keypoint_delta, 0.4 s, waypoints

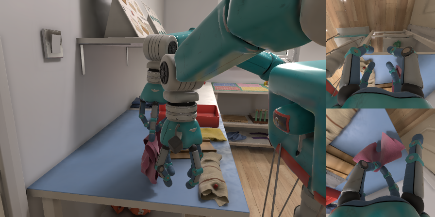R -24 204 593, -8 100 0, -100 -9 3, 0, tips 0 -7 120, 83 0 119, 0 6 120, -84 0 118. L 36 251 421, 1 100 -1, -82 0 -57, 43, tips 0 29 123, 28 0 123, 0 -28 123, -28 0 123. Base. Camera 371, 0 24 97, 100 0 0

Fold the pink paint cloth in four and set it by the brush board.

R500500500499500495500500503t500516489i502500498m500477483r499500500 L500500500496501498504501503t500501500i500500500m500499500r500500500 B500500500
